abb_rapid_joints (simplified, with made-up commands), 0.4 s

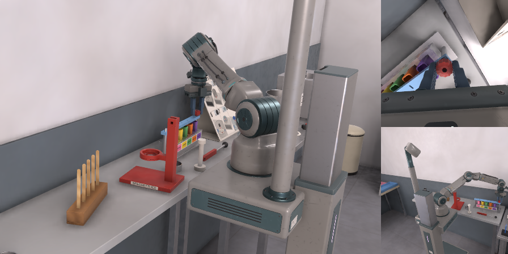R joints 24 64 -47 62 44 70 -38, 520 -478 130, 0 -1 -100, -49 -87 1, 28. Torso joints 553. Base. Camera -437 1356 701, 45 -84 -30, -87 -49 7
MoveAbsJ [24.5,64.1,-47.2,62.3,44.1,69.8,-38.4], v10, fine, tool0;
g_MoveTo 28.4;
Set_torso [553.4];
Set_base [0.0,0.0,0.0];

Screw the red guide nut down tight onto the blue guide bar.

MoveAbsJ [22.8,66.2,-52.3,61.9,49.0,72.1,-14.4], v60, fine, tool0;
g_MoveTo 22.6;
Set_torso [554.4];
